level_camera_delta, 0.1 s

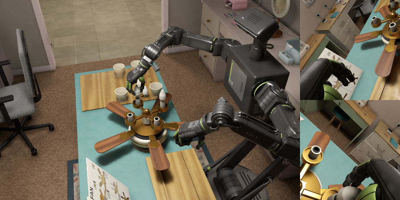R -103 943 1241, 3 100 1, -94 3 -34, 25, tips 14 24 124, 24 63 125, 6 65 125, -10 43 56, -22 42 50. L 118 852 783, 0 100 1, 92 0 -39, 49, tips 15 -15 124, 24 -78 125, 6 -79 126, -9 -40 66, -22 -39 60. Base. Camera 1220, -2 63 78, 100 4 0

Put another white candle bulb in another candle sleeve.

R500501501500550500485t503522493i498491497m500488495r500500500l500500500 L500500500500500500501t500501500i500500500m500499500r500500500l500500499 B500500500
